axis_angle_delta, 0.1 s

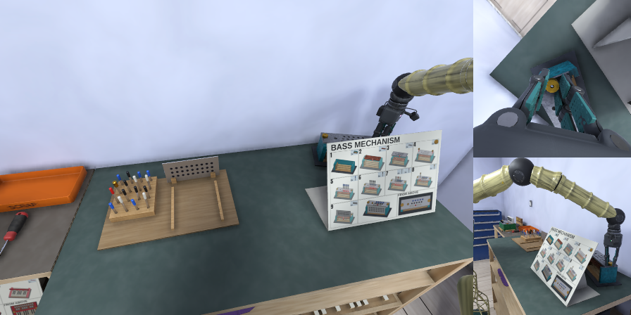R 859 -688 130, 0 0 -100, -61 79 -1, 21. Base. Head -5 41. Camera 135 -9 693, 75 -7 -65, -9 -100 0

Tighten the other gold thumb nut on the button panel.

position: 0.0 0.0 0.0; rotation: 0.76 -0.04 0.65 0.7; gripper: 3.6
base: 0.0 0.0 0.0
